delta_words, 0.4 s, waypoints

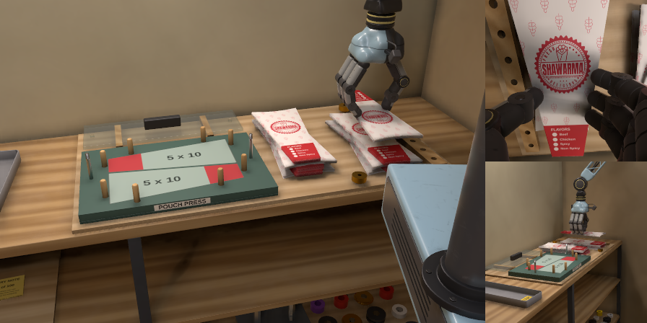R 290 463 1104, -1 100 0, -99 -1 -12, 56, tips 0 -41 176, 30 39 178, 0 38 178, -30 38 178. Camera 582, -1 49 87, 100 1 0

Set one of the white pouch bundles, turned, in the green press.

R left 125 up 19 near 55 cw 26 close 15t500504499i500498500m500498500r500498500
